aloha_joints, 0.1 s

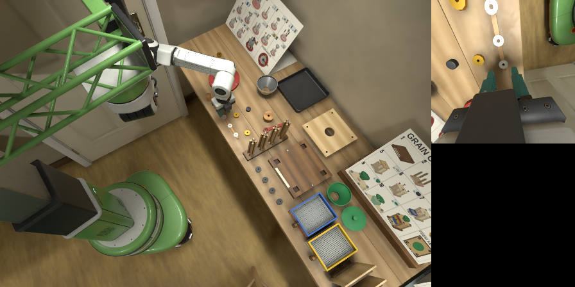R joints -67 63 110 115 -57 -85 44, 654 4 58, 0 0 -100, -99 13 0, 34. Torso joints 510. Base. Camera 295 -491 1203, 19 32 -93, 80 -60 -4
[-1.177, 1.101, 1.921, 2.005, -0.998, -1.481, 0.765, 0.36, 0.510, 0.000, 0.000, 0.000]

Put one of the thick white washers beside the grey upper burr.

[-1.176, 1.075, 1.952, 1.978, -0.962, -1.454, 0.767, 0.36, 0.510, 0.000, 0.000, 0.000]
